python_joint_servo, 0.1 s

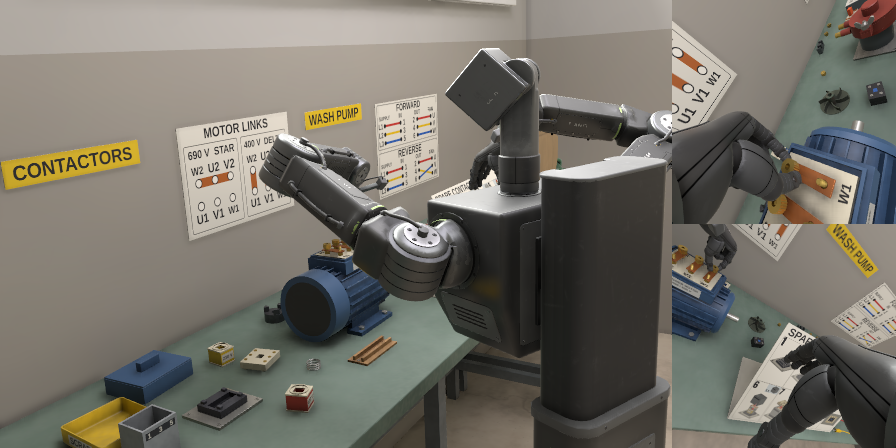R joints 170 74 -134 134 -83 81 -124, 382 -266 302, 0 0 -100, 100 0 0, 81, tips 13 -10 103, 18 89 104, 3 90 105, -11 90 102, -24 88 86. L joints 117 13 -115 82 87 -56 60, 606 -14 199, -1 1 -100, -98 22 2, 4, tips 14 -28 104, 13 -53 105, 6 -36 60, -8 -34 53, -17 -33 48. Torso joints 641. Base. Camera -687 822 599, 82 -52 -23, -55 -84 -7
right.servo_j([2.967, 1.288, -2.336, 2.346, -1.457, 1.413, -2.170])
right.gripper.move(0.081)
right.move_thumb(0.013, -0.010, 0.103)
right.move_index(0.018, 0.089, 0.104)
right.move_middle(0.003, 0.090, 0.105)
right.move_ring(-0.011, 0.090, 0.102)
right.move_little(-0.024, 0.088, 0.086)
left.servo_j([2.040, 0.229, -2.004, 1.432, 1.521, -0.971, 1.052])
left.gripper.move(0.004)
left.move_thumb(0.014, -0.028, 0.104)
left.move_index(0.013, -0.053, 0.105)
left.move_middle(0.006, -0.036, 0.060)
left.move_ring(-0.008, -0.034, 0.053)
left.move_little(-0.017, -0.033, 0.048)
torso.move(0.641)
base.move(0.000, 0.000, 0.000)

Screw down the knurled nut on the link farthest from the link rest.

right.servo_j([2.968, 1.292, -2.337, 2.348, -1.459, 1.415, -2.170])
left.servo_j([1.872, 0.346, -1.799, 1.334, 1.795, -0.879, 0.139])
left.gripper.move(0.000)
left.move_thumb(0.014, -0.038, 0.100)
left.move_index(0.015, -0.042, 0.101)
left.move_middle(0.006, -0.036, 0.057)
left.move_ring(-0.008, -0.034, 0.051)
left.move_little(-0.017, -0.033, 0.046)
